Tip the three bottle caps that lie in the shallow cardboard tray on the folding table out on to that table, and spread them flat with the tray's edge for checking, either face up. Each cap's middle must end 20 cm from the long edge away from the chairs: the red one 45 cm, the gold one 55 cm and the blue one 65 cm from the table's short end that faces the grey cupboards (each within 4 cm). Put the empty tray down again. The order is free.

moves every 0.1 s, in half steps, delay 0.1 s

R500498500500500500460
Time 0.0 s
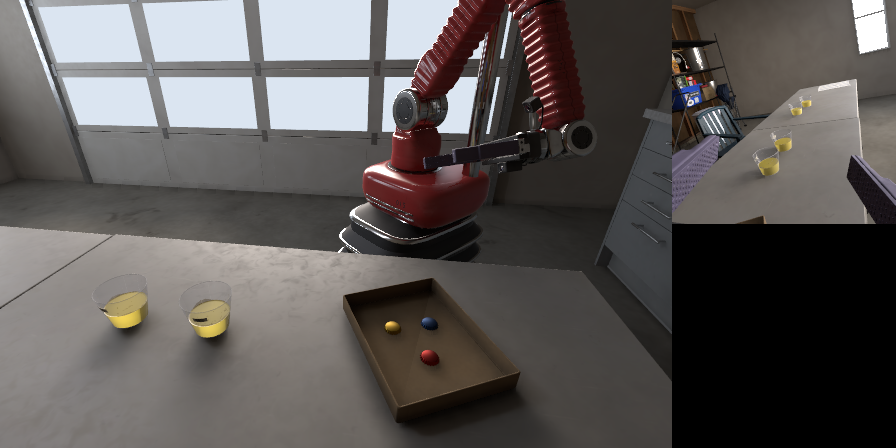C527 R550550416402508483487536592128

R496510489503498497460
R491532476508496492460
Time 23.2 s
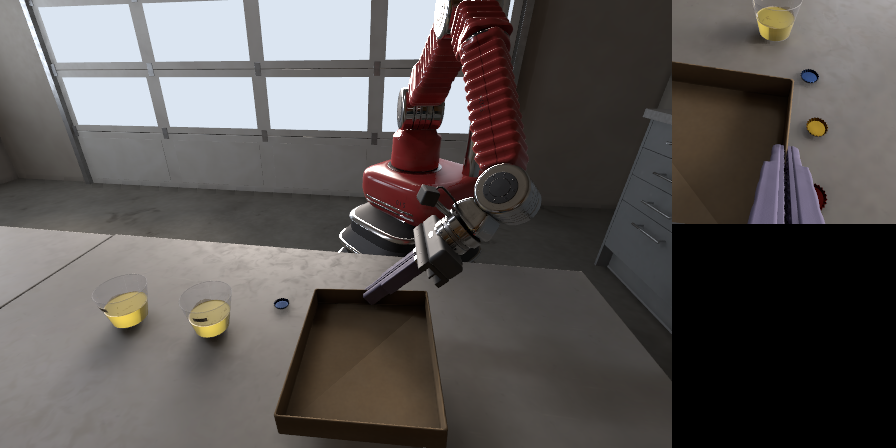C527 R515600372431572508511500599002

R543508486499464508500
R544516484499464506500
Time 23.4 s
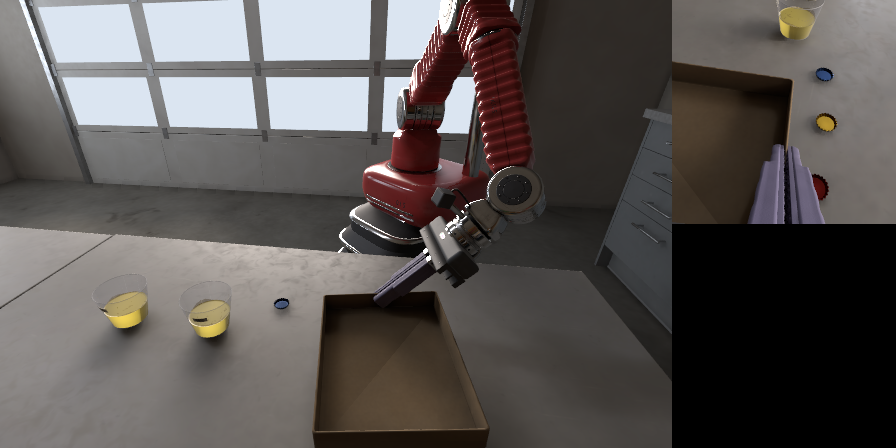C527 R519601371429570499499500600002

R543524486499464506500
R538528488498470504500
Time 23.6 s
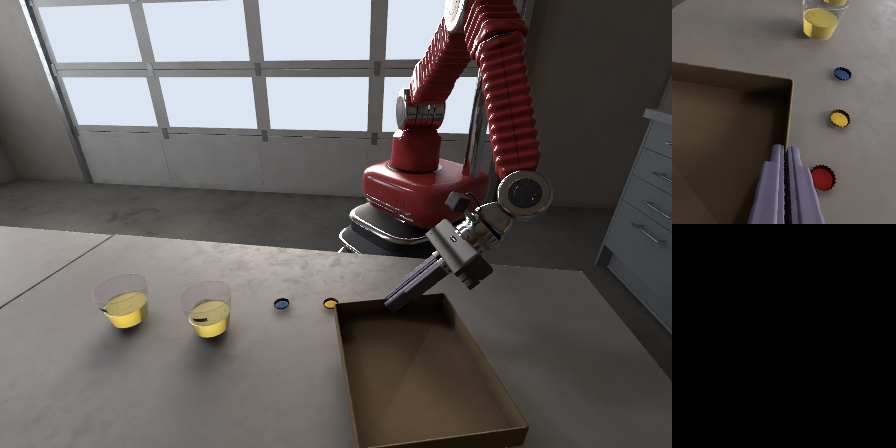C527 R524603369428568490486500599002

R533530490499476502500
R519526495500486500500
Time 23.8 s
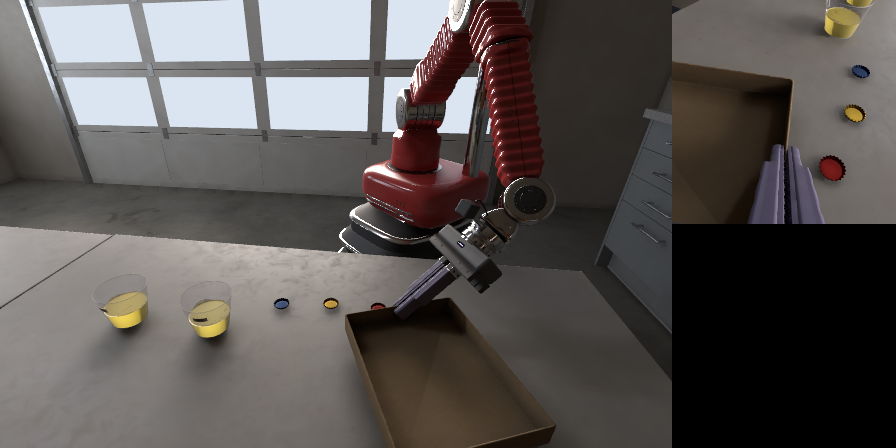C527 R527607368428567482476500597002

R507524499
R500516500
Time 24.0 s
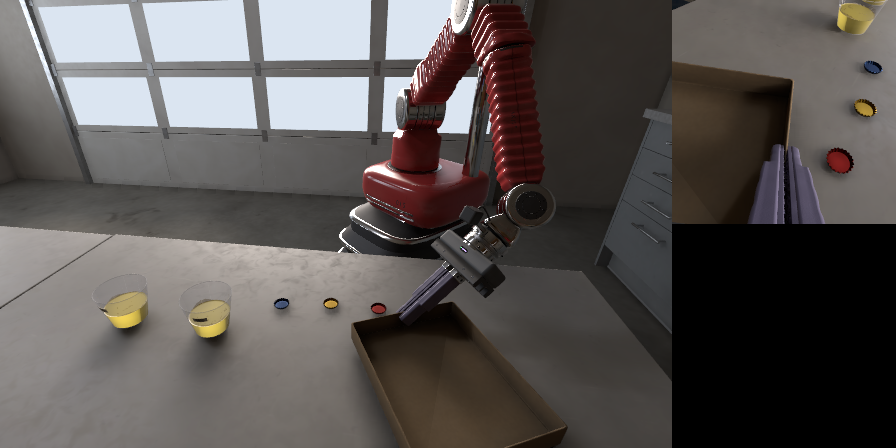C527 R529609368429567479472500596002

R500508500498500499500
R500500500
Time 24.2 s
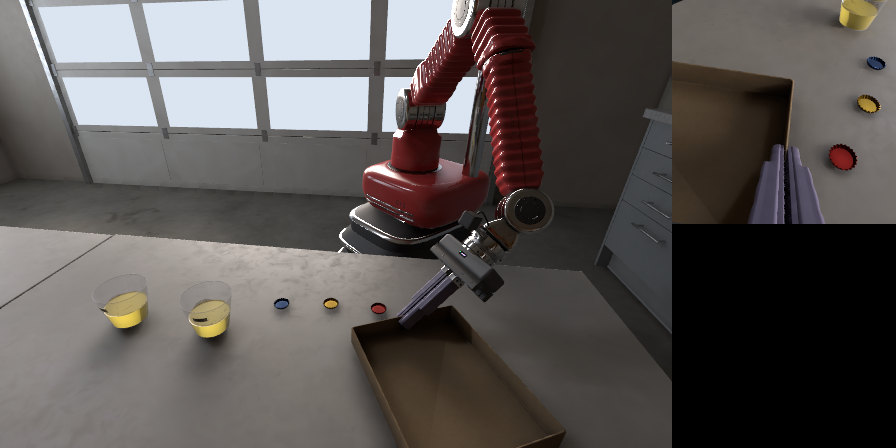C527 R529611368429567479472500596002

hold
hold
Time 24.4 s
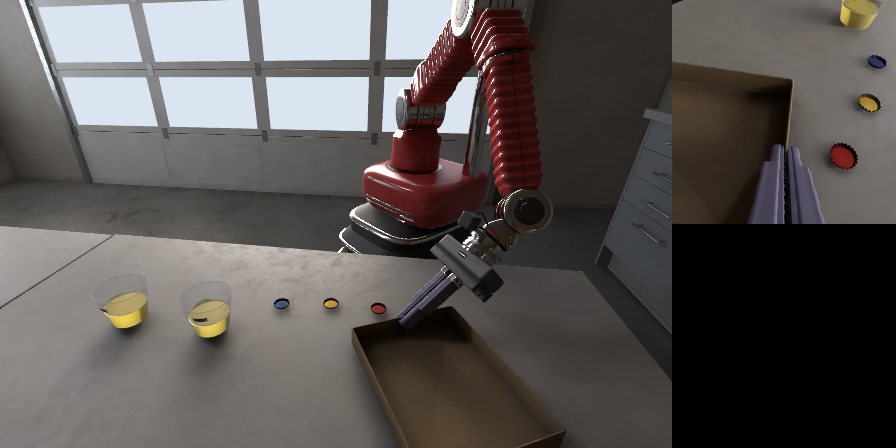C527 R529612368429567479472500596002

R500498500500500500528
hold
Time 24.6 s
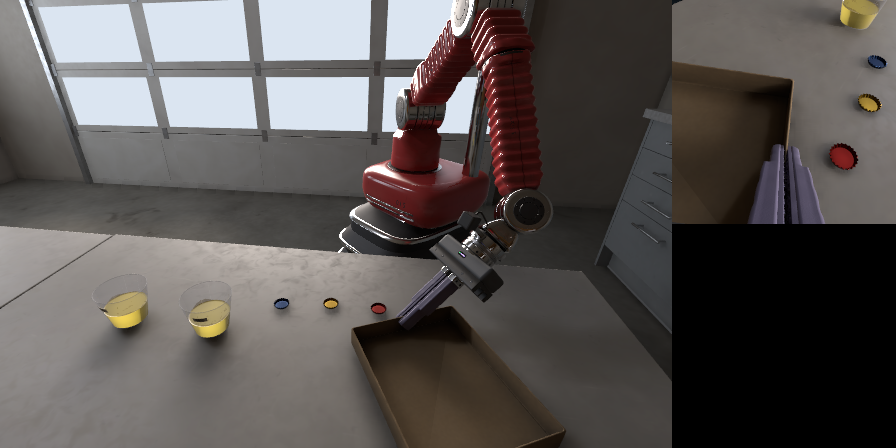C527 R529612368429567479472500596002

hold
hold
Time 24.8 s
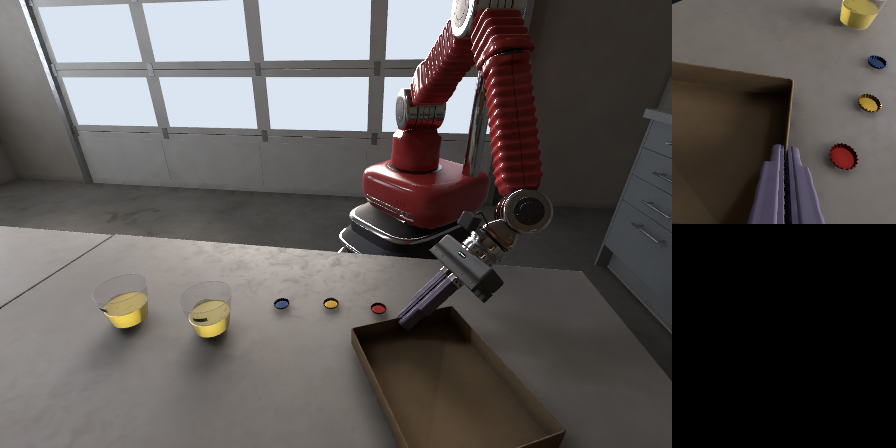C527 R529612368429567479472500596005

hold
hold
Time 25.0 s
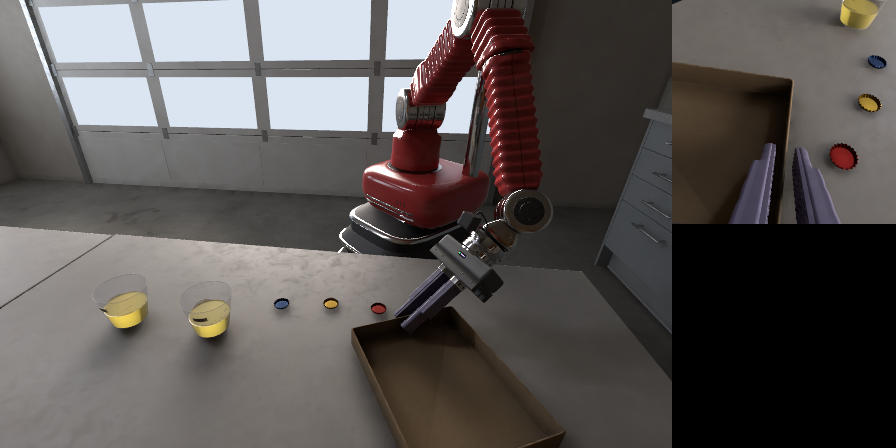C527 R529612368429567479472500596023

hold
hold
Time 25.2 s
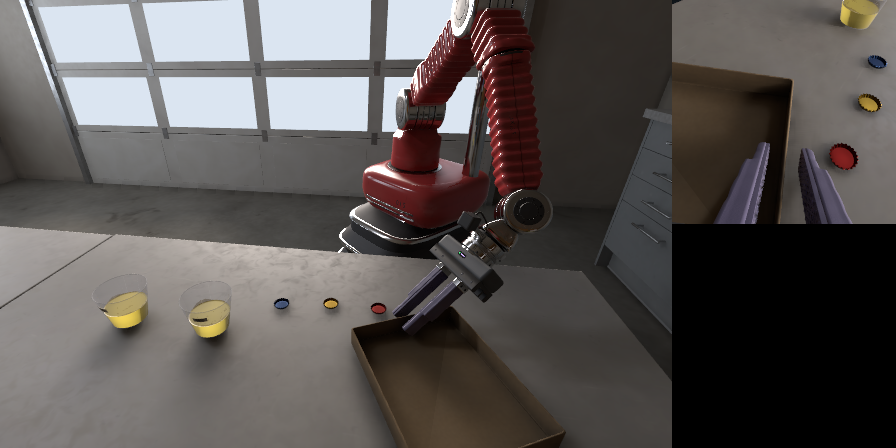C527 R529612368429567479472500596030

R504484502500500500540
R508464501500500500540
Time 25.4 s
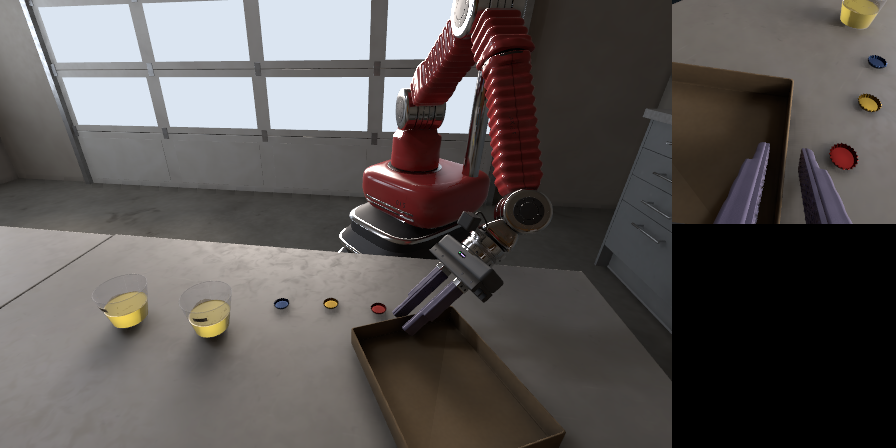C527 R529612368429567479472500596030

R517440505500500500540
R526424509500500500540
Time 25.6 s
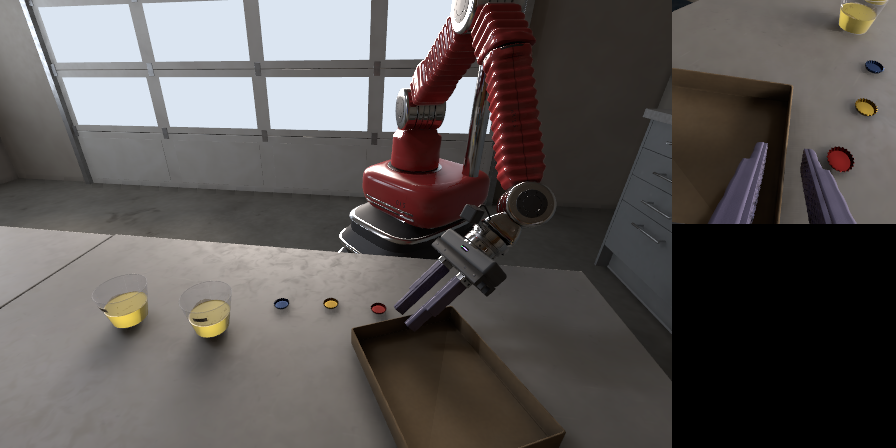C527 R530607368429567479471500596039

R536414512500500500540
R543414512500500500540
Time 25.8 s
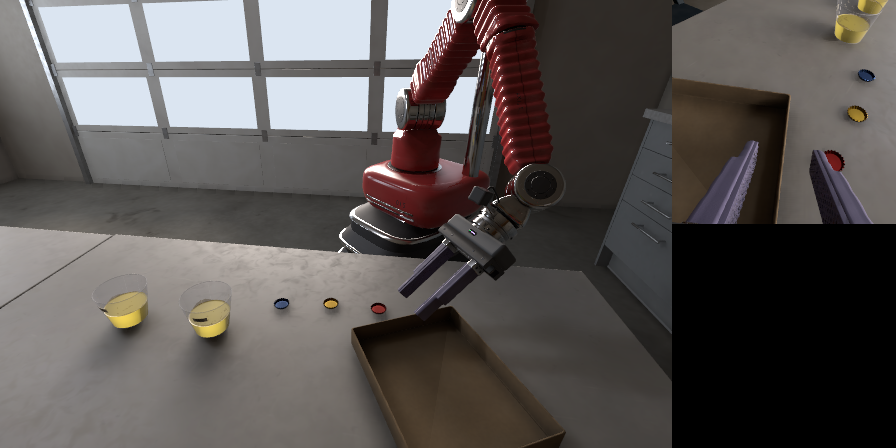C527 R533599369429567478471500596057

R545422513500502500539
R540438513
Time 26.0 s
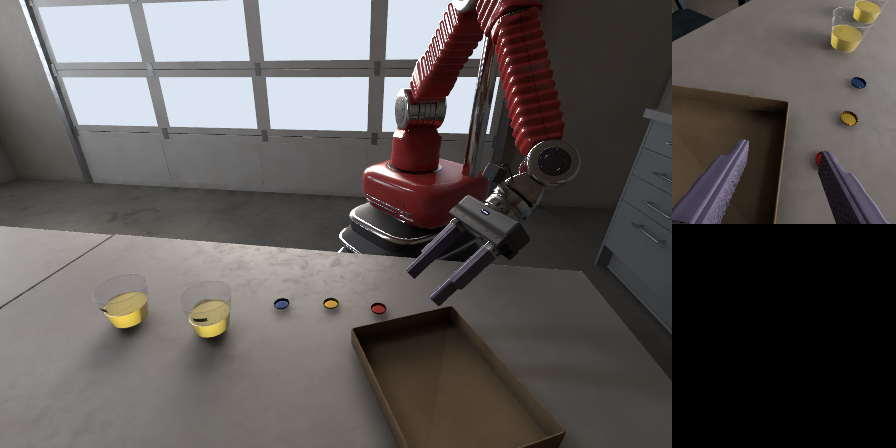C527 R538591370429567478471501596075

R528460510502500501500
R513480506502500501500
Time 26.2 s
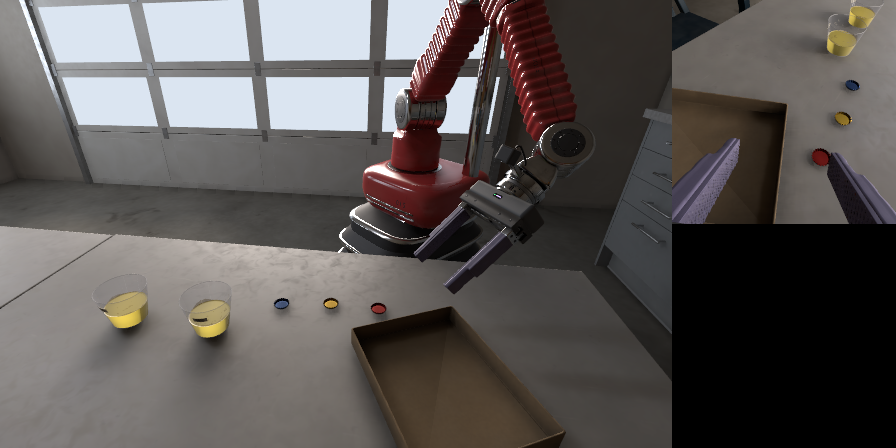C527 R541585371429567478471501596093

R504494502
hold
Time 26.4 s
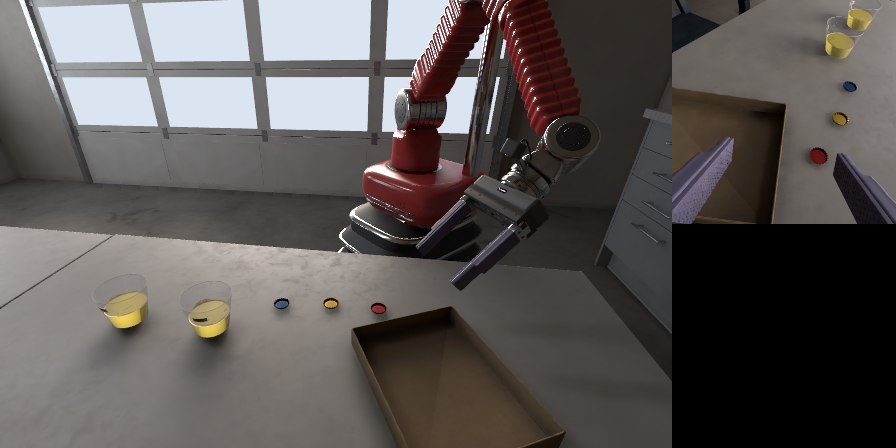C527 R542584372429567479471500596101

hold
hold
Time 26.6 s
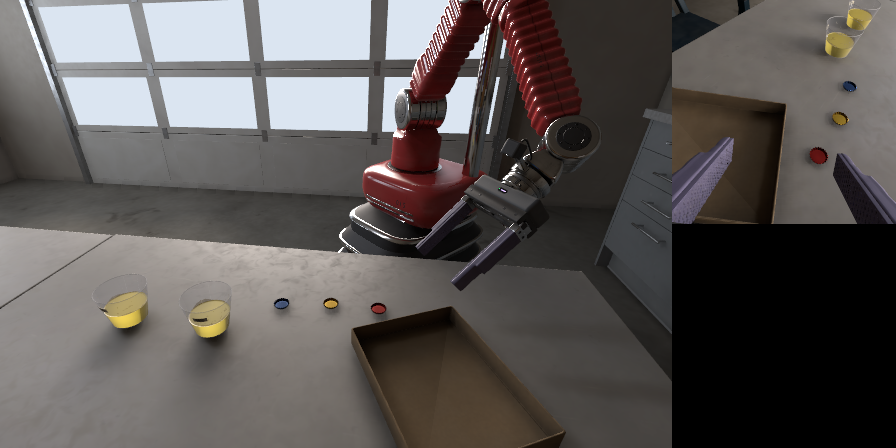C527 R542584372429567479471500596101

hold
hold
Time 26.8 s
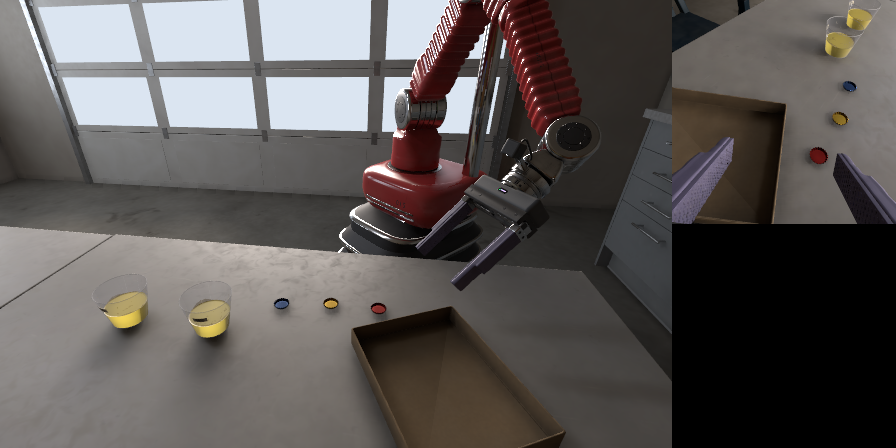C527 R542584372429567479471500596101

hold
hold
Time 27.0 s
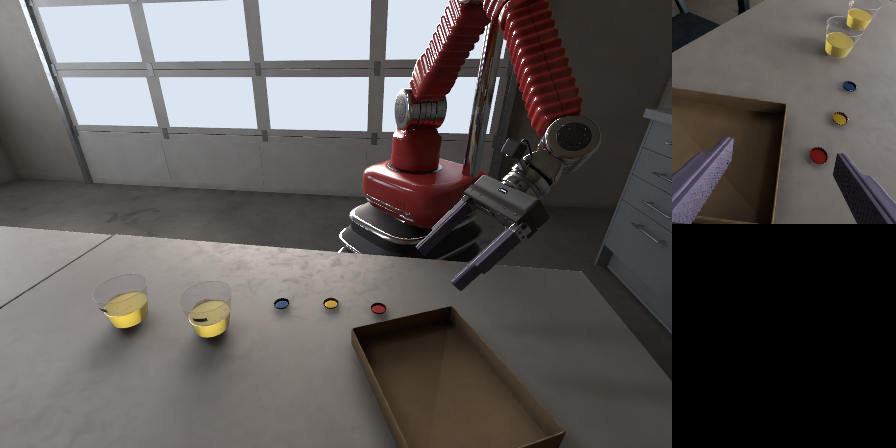C527 R542584372429567479471500596101

hold
hold
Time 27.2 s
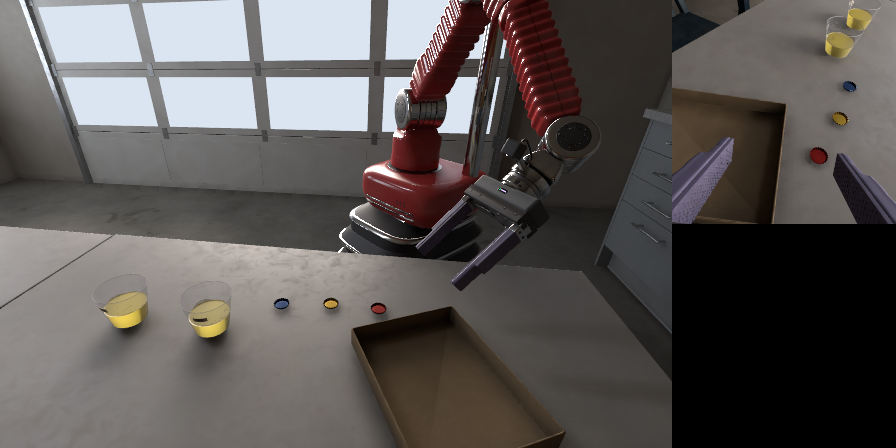C527 R542584372429567479471500596101

hold
hold
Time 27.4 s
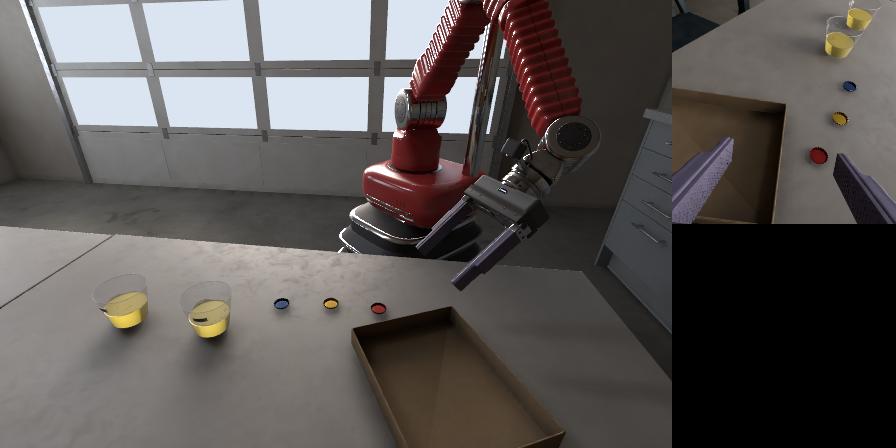C527 R542584372429567479471500596101

hold
hold
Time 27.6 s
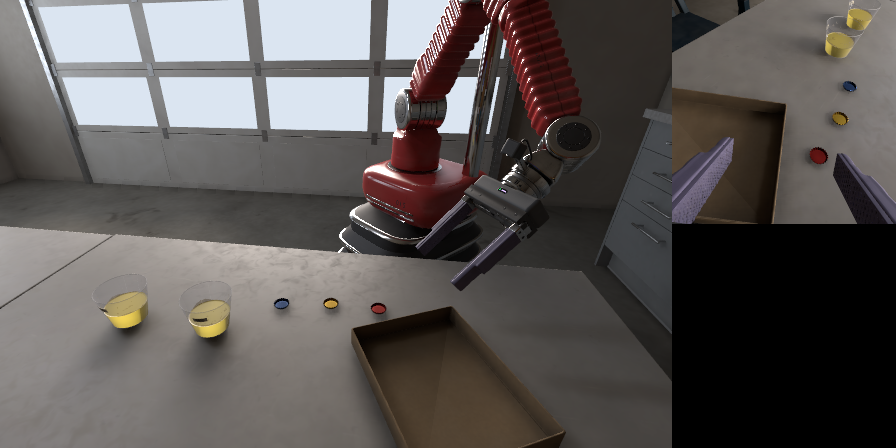C527 R542584372429567479471500596101

hold
hold
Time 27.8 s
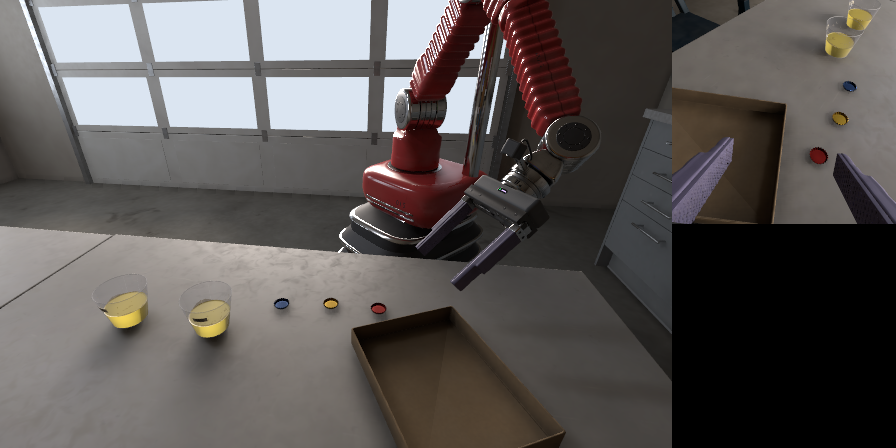C527 R542584372429567479471500596101

done
